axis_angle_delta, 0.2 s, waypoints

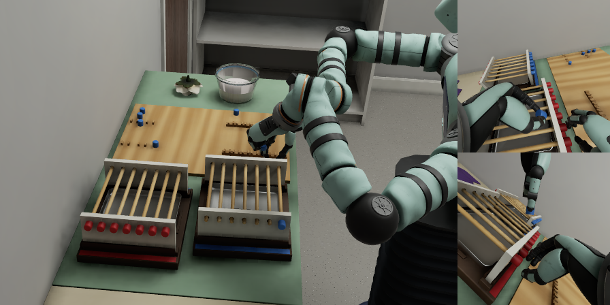R 502 132 88, 17 23 -96, 94 26 23, 14, tips 13 26 105, 20 53 106, 6 53 105. L 517 210 166, 2 -52 -85, -84 -47 27, 5, tips 13 -26 104, 14 -49 105, 6 -38 53. Base. Camera 337 1357 890, 18 -82 -54, -97 -25 4

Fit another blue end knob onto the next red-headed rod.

right position: -0.2 0.5 0.0; rotation: 0.85 -0.47 0.25 0.2; gripper: 1.4; index: 0.0 0.0 0.0; middle: 0.0 0.0 0.0
left position: -0.9 3.0 0.9; rotation: -0.96 0.12 0.27 8.5; gripper: 0.0; thumb: 0.0 -1.2 -0.3; index: 0.2 1.1 -0.4; middle: 0.0 0.1 0.1
base: 0.0 0.0 0.0
